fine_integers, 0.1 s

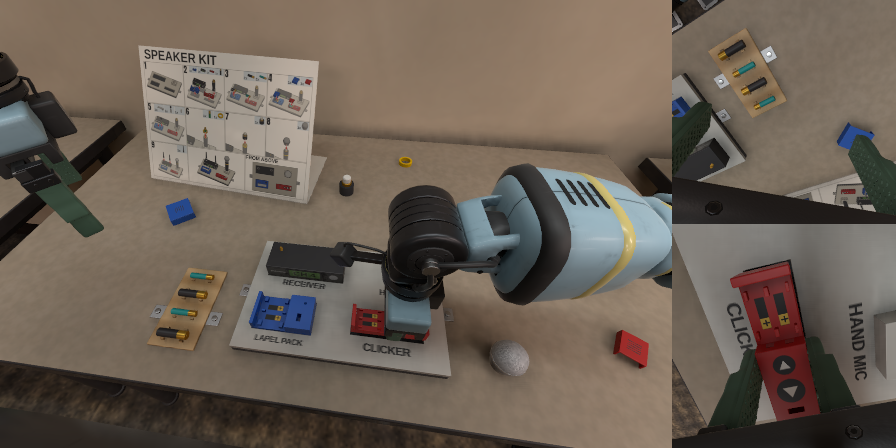R 398 -54 56, 0 -1 -100, 100 1 0, 35. L 420 360 240, -1 0 -100, 66 75 -1, 110. Base. Camera 207 10 483, 66 9 -75, 13 -99 0
39782,-5367,5647,22103,22307,-95,3517,42034,35998,24027,-11060,-29339,73,11000,0,0,0

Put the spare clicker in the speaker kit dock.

39883,-5365,5447,22249,22260,-11,44,42030,35998,24027,-11057,-29339,73,11000,13,-7,2
